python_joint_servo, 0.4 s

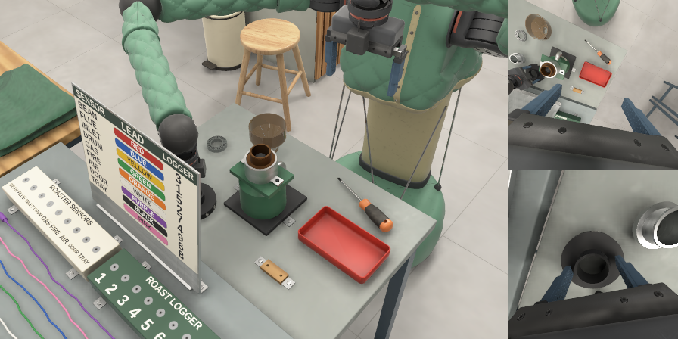R joints 94 49 -99 105 91 -84 -67, 773 -240 34, -1 0 -100, -84 -54 0, 78. L joints 131 40 -99 108 -56 97 -112, 632 112 431, 0 0 -100, 0 100 0, 110. Torso joints 512. Camera 1343 394 989, -55 -42 -72, -56 83 -5
right.servo_j([1.642, 0.856, -1.724, 1.827, 1.589, -1.459, -1.173])
right.gripper.move(0.078)
left.servo_j([2.280, 0.693, -1.726, 1.888, -0.970, 1.691, -1.951])
left.gripper.move(0.110)
torso.move(0.512)

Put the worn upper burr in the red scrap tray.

right.servo_j([1.651, 0.858, -1.715, 1.828, 1.598, -1.472, -1.175])
left.servo_j([2.270, 0.673, -1.731, 1.886, -0.976, 1.674, -1.915])
